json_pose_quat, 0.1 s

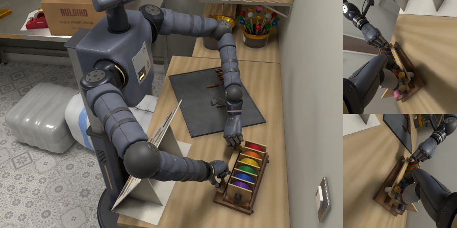R 476 -178 78, 45 -1 -90, 3 100 0, 9, tips 15 29 124, 15 62 125, 7 44 65, -10 41 58, -21 40 52. L 498 22 77, 42 -9 -90, 21 98 0, 7, tips 16 -32 123, 15 -64 125, 7 -44 65, -10 -41 57, -22 -41 52. Base. Camera 569 -931 1170, -25 67 -69, 95 31 -4
{"right": {"position": [0.476, -0.178, 0.078], "rotation": [0.229, 0.013, 0.973, -0.002], "gripper": 0.009, "thumb": [0.015, 0.029, 0.124], "index": [0.015, 0.062, 0.125], "middle": [0.007, 0.044, 0.065], "ring": [-0.010, 0.041, 0.058], "little": [-0.021, 0.040, 0.052]}, "left": {"position": [0.498, 0.022, 0.077], "rotation": [0.221, 0.103, 0.969, -0.022], "gripper": 0.007, "thumb": [0.016, -0.032, 0.123], "index": [0.015, -0.064, 0.125], "middle": [0.007, -0.044, 0.065], "ring": [-0.010, -0.041, 0.057], "little": [-0.022, -0.041, 0.052]}, "base": [0.000, 0.000, 0.000]}

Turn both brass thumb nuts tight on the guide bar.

{"right": {"position": [0.476, -0.177, 0.079], "gripper": 0.000, "thumb": [0.015, 0.030, 0.124], "index": [0.015, 0.059, 0.124], "middle": [0.007, 0.044, 0.066], "ring": [-0.009, 0.041, 0.058], "little": [-0.021, 0.040, 0.053]}, "left": {"position": [0.500, 0.022, 0.077], "rotation": [0.225, 0.099, 0.969, -0.023], "gripper": 0.000, "thumb": [0.016, -0.036, 0.122], "index": [0.016, -0.060, 0.124], "middle": [0.007, -0.044, 0.066], "little": [-0.022, -0.041, 0.053]}}
